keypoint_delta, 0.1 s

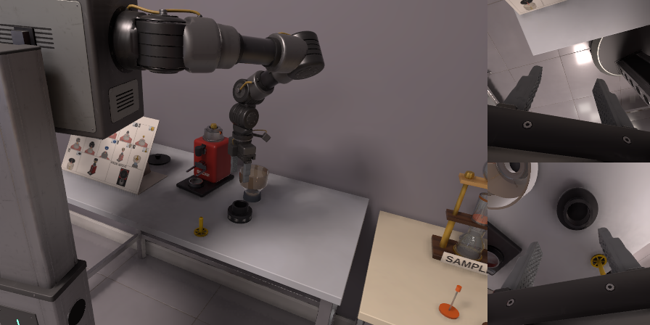R 21 537 1073, 0 100 0, 49 0 -87, 73. L -664 357 1191, 0 100 0, 60 0 -80, 66. Base. Camera 703, 3 42 91, 100 -6 0

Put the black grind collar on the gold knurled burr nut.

R508536485481501485522500515 L500500500 B500500500
